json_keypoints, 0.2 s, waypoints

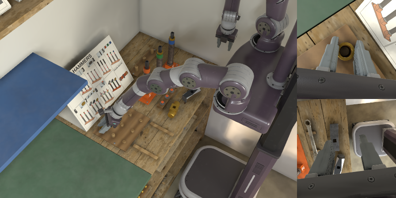R 257 -281 256, 0 -16 -99, -100 -8 1, 46. L 599 347 26, 43 42 -80, 70 -71 0, 29. Base. Camera -85 1026 1452, 32 -53 -79, -85 -53 1
{"right": {"points": [256.8, -261.6, 374.6, 289.8, -278.6, 255.8, 224.0, -283.8, 256.6]}, "left": {"points": [547.8, 297.2, 122.5, 616.4, 329.8, 26.3, 581.5, 364.9, 26.1]}, "base": [0.0, 0.0, 0.000]}

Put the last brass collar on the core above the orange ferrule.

{"right": {"points": [256.1, -261.3, 374.2, 289.4, -279.0, 255.6, 223.7, -284.6, 256.4]}, "left": {"points": [545.0, 283.5, 162.8, 603.3, 325.9, 66.2, 588.2, 341.2, 66.2]}, "base": [0.3, -0.5, 0.000]}
